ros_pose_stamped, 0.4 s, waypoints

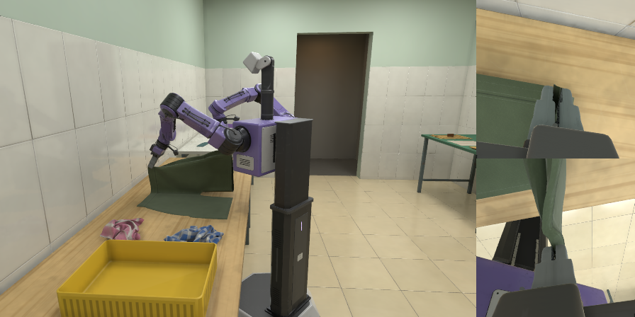R 263 60 287, -21 -17 -96, 63 -78 0, 3. L 603 328 174, 39 32 -86, 63 -78 0, 8. Base. Camera -878 1192 616, 67 -71 -24, -73 -69 -1
right_pose: {position: {x: 0.2625, y: 0.0598, z: 0.2873}, orientation: {x: 0.934, y: 0.332, z: -0.127, w: 0.045}}
right_gripper: {position: 0.0027}
left_pose: {position: {x: 0.6035, y: 0.3277, z: 0.1739}, orientation: {x: -0.910, y: -0.323, z: -0.245, w: 0.089}}
left_gripper: {position: 0.0083}
base: {forward: 0.0000, left: 0.0000, turn_left: 0.000}

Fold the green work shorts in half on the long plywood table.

right_pose: {position: {x: 0.2622, y: 0.0594, z: 0.2878}, orientation: {x: 0.934, y: 0.330, z: -0.127, w: 0.044}}
right_gripper: {position: 0.0044}
left_pose: {position: {x: 0.6044, y: 0.3273, z: 0.1737}, orientation: {x: -0.910, y: -0.323, z: -0.246, w: 0.090}}
left_gripper: {position: 0.0062}
base: {forward: -0.0001, left: 0.0000, turn_left: 0.000}
